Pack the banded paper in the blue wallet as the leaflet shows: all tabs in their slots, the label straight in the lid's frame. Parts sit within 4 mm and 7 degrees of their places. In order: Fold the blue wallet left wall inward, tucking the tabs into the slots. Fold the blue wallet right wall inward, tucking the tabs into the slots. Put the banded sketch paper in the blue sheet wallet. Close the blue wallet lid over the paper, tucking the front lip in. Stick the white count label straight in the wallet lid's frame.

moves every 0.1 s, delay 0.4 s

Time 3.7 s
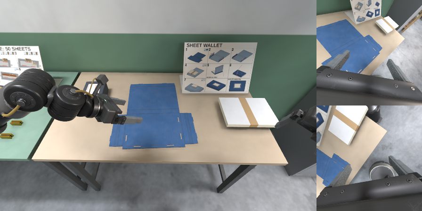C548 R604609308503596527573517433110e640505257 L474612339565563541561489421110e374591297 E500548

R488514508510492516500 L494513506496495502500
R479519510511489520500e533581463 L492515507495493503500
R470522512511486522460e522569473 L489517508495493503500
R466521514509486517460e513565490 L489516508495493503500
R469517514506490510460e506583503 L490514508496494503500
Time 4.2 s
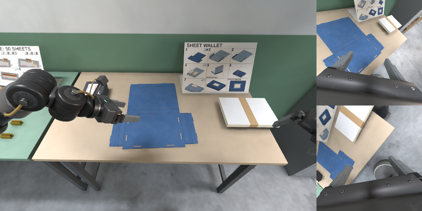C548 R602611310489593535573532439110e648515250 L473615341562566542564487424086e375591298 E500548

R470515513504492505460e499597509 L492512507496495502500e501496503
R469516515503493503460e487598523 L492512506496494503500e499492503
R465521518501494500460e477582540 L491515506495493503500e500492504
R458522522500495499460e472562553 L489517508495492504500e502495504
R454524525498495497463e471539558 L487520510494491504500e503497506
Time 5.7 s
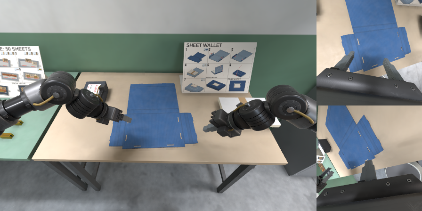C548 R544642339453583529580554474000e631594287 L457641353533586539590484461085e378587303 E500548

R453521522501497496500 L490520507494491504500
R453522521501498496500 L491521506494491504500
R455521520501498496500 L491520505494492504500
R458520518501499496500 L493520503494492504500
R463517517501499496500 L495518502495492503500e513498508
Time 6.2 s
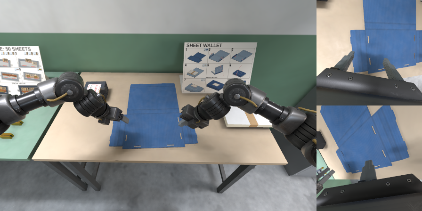C548 R521651352457587525586548483000e607597306 L451651356521592533596486477085e381584307 E500548

R469514515501499497500 L497515501496493503500e511495508
R476511512501500498500 L496511501496495503500e510496507
R483508509501500498500 L498508500496496502500e509500505
R490504506 L499505500498496501500
R495501503 L500502500499498501500
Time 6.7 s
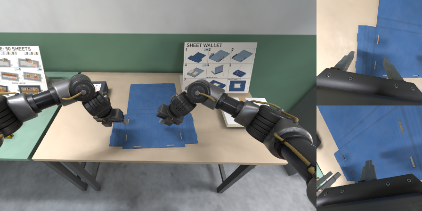C548 R500661361462589525590542486000e582600315 L448661358511596526599491493085e388585310 E500548

R499500500501501500500
R500500499
hold
R500501500 L500501499
R500508500 L501510499494501500500e508498505
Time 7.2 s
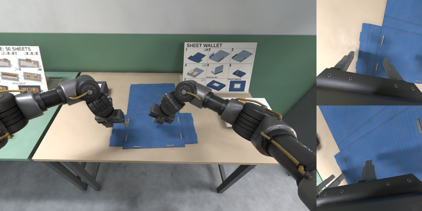C548 R493664365464590525591540487000e571599317 L447664359507597522600493499085e392585312 E500548

R500516499500499500500 L502520498487502500500e520496511
R500520499 L503521499483502500500e529496514
R501518500 L502518500484502501500
R501513500 L501513500489501501500
R500508500 L500509499
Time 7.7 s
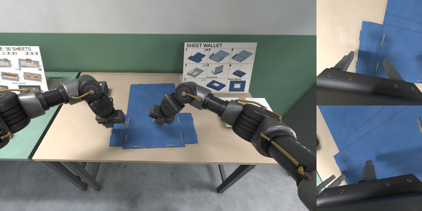C548 R493666365465590526591540487000e572600317 L447667359507598517600493498085e393584313 E500548

R499506499 L501505499
R499506499 L502503499
R499506499 L505503499
R499507499 L508503500
R498507499 L510503500
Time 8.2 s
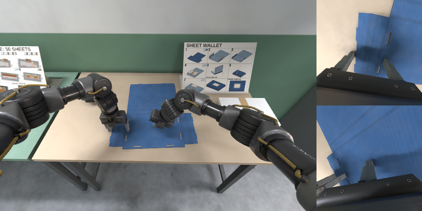C548 R493673364464590526591540487000e570603314 L447674358506600498600494497085e405585318 E500548

R498507499499500500500 L510502500500500498500
R497507499 L508500500505500497500
L508498500511500497500
L508495501516498496500
L509493502518495495500
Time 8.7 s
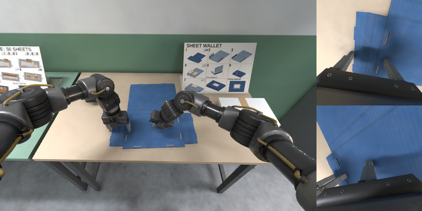C548 R493674365464590526591540488000e570604315 L449675359504600498600495498088e407585319 E500548

L509490503519493494500e472511483
L510488503517492493500e476512484
R498507499 L511485503512494494500
L512483502505498494490
R499507500 L514481501501501495500
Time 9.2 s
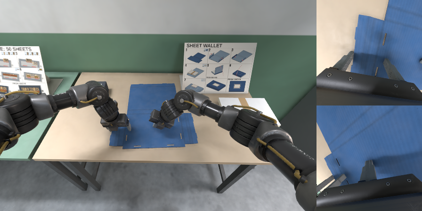C548 R493674365465590526591539487000e570603315 L450673359506598521600494501088e398587315 E500548

L515482501500502495485
L515485501500502495500
L515490502500501497483
L512496506500500500500
L510503511500500503474
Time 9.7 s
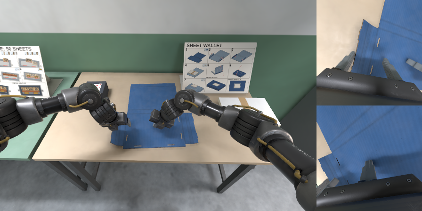C548 R493673365465590526591539487000e570603315 L452664360509593535599488506075e391587312 E500548

L505510510500500506500
L500515506500501508470
L494515502500501510500
L491511501500500509481
L494506501500500506500
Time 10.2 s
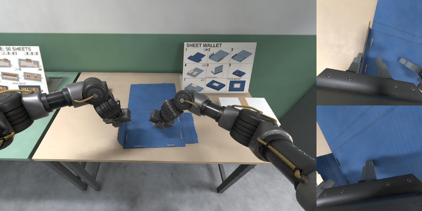C548 R493673365464590526591540487000e570603315 L456662362508594534599490505035e395585315 E500548

L498503501
hold
L499503501
L497504501500500502500
L494505501500500504500e504495503
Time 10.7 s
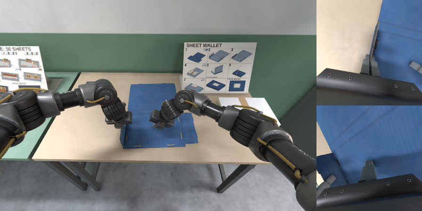C548 R493673365464590526591540487000e570603315 L453666362495594534600504504003e402586317 E500548

L492506501500500505500e505493504
L490508501499500505500e506493504
L490511501499500507500e509495505
L490513501499500508500e514496506
L492515501499500508500e517498506
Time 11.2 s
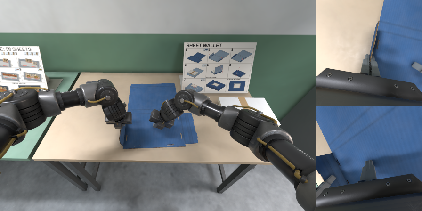C548 R493674365464590526591540487000e570604315 L452666362493594534600506504003e403585318 E500548

L494515501499500508513e517500505
hold
L498507501
L501504501500500500500
hold
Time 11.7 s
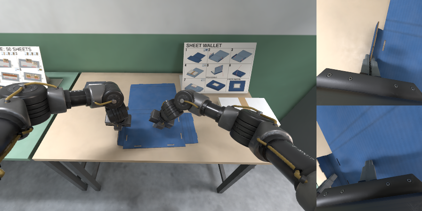C548 R493674365464590526591540487000e570604315 L448670362482592534598517504003e407582321 E500548

L501499501500500493500
L500493501500500485500
L499489501501500479497
L499488501501500479496
L500489501501500481500
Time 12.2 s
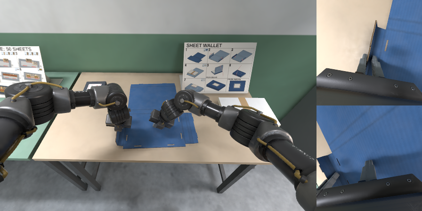C548 R493674365464590526591540487000e570603315 L448671362479592533598520504016e411582321 E500548

L501492501501500484500
L501496501501500490500
hold
hold
L500501501500500500488
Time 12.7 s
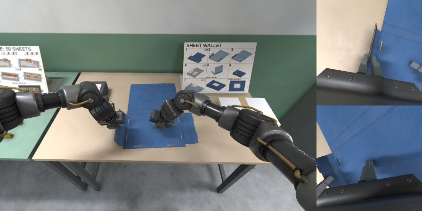C548 R493674365464590526591540487000e570603315 L448666362509593535599489505012e391581314 E500548

hold
hold
hold
hold
L497504501499500506500
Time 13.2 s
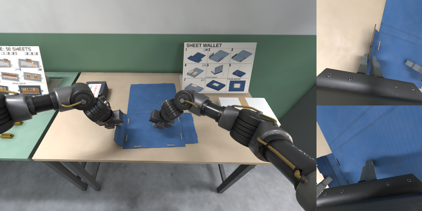C548 R493674365464590526591540487000e570603315 L448665362514592535598483505012e386582311 E500548

L494506501499500513500
L493509501499500518500
L493511501499500520500
L494513501498500521500
L493514501498500521500e550498518
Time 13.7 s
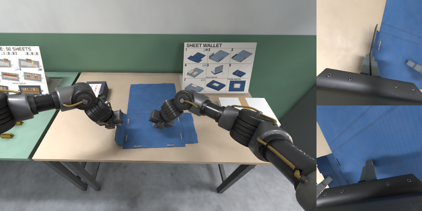C548 R493674365464590526591540487000e570603315 L448666362510593535599487504002e387581312 E500548

L493514501499500521500e550496516
L493512501499500520500e550496513
L494512501499500517500e546498509
L495511501499500514500e541498506
L496509501499500508500e526499503
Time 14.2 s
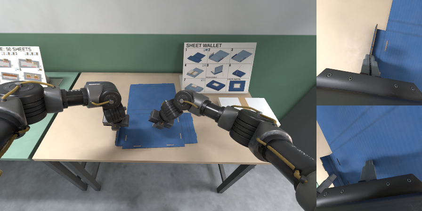C548 R492674365464589526591540487000e569604315 L446670362480592534598520504002e406581321 E500548

hold
hold
L500499501e505494502
L503491500e509485504
R500507499 L507486501e513480505
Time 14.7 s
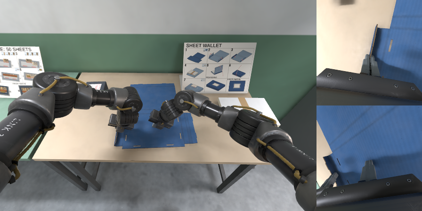C548 R492674365464589526591541488000e569604315 L445672362459585533591542504002e426578325 E500548

R499507499 L510486501e515481504
R499508499 L512489501e518483503
L513491501500500500512e518485502
L509495501e512491501
Le507494501
